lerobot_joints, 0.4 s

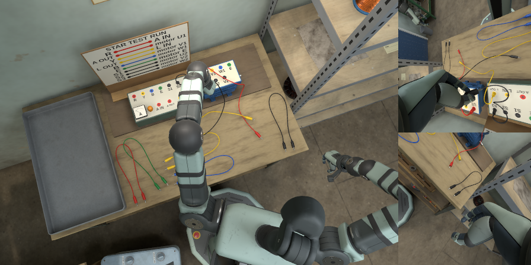R joints 143 35 5 128 16 1 -54, 383 -256 971, -29 -16 -94, 81 49 -33, 17, tips 13 19 104, 12 60 105, 6 36 62, -8 34 55. L joints 149 14 -8 93 -4 -47 -111, 519 328 1123, 22 47 -86, 6 87 49, 1, tips 14 -31 105, 13 -51 106, 5 -38 52, -9 -36 46. Torso joints 813. Base. Camera 79 207 2268, 23 6 -97, 26 -97 0
{"right_j1.pos": 142.7, "right_j2.pos": 34.9, "right_j3.pos": 5.2, "right_j4.pos": 128.5, "right_j5.pos": 15.9, "right_j6.pos": 0.5, "right_j7.pos": -53.7, "right_grip.pos": 21, "right_thumb_x.pos": 12.7, "right_thumb_y.pos": 18.6, "right_thumb_z.pos": 104.4, "right_index_x.pos": 12.4, "right_index_y.pos": 60.3, "right_index_z.pos": 105.0, "right_middle_x.pos": 5.6, "right_middle_y.pos": 36.2, "right_middle_z.pos": 62.5, "right_ring_x.pos": -8.2, "right_ring_y.pos": 33.9, "right_ring_z.pos": 55.3, "left_j1.pos": 148.9, "left_j2.pos": 14.1, "left_j3.pos": -8.3, "left_j4.pos": 93.4, "left_j5.pos": -4.3, "left_j6.pos": -47.3, "left_j7.pos": -111.4, "left_grip.pos": 2, "left_thumb_x.pos": 13.8, "left_thumb_y.pos": -30.5, "left_thumb_z.pos": 104.9, "left_index_x.pos": 12.9, "left_index_y.pos": -50.9, "left_index_z.pos": 105.8, "left_middle_x.pos": 5.3, "left_middle_y.pos": -37.8, "left_middle_z.pos": 52.4, "left_ring_x.pos": -8.5, "left_ring_y.pos": -36.0, "left_ring_z.pos": 46.4, "t1.pos": 813.4, "forward.pos": 0.0, "left.pos": 0.0, "turn_left.pos": 0.0}

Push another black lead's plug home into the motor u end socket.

{"right_j1.pos": 142.6, "right_j2.pos": 34.9, "right_j3.pos": 5.3, "right_j4.pos": 128.4, "right_j5.pos": 15.9, "right_j6.pos": 0.5, "right_j7.pos": -53.7, "right_grip.pos": 21, "right_thumb_x.pos": 12.9, "right_thumb_y.pos": 18.7, "right_thumb_z.pos": 104.4, "right_index_x.pos": 12.3, "right_index_y.pos": 60.8, "right_index_z.pos": 105.0, "right_middle_x.pos": 5.6, "right_middle_y.pos": 36.3, "right_middle_z.pos": 62.7, "right_ring_x.pos": -8.2, "right_ring_y.pos": 34.7, "right_ring_z.pos": 54.9, "left_j1.pos": 148.4, "left_j2.pos": 16.0, "left_j3.pos": -2.8, "left_j4.pos": 90.8, "left_j5.pos": -2.8, "left_j6.pos": -36.2, "left_j7.pos": -99.9, "left_grip.pos": 0, "left_thumb_x.pos": 14.8, "left_thumb_y.pos": -40.6, "left_thumb_z.pos": 101.8, "left_index_x.pos": 14.4, "left_index_y.pos": -40.4, "left_index_z.pos": 102.7, "left_middle_x.pos": 5.3, "left_middle_y.pos": -37.9, "left_middle_z.pos": 52.4, "left_ring_x.pos": -8.5, "left_ring_y.pos": -35.7, "left_ring_z.pos": 47.0, "t1.pos": 813.4, "forward.pos": 0.0, "left.pos": 0.0, "turn_left.pos": 0.0}
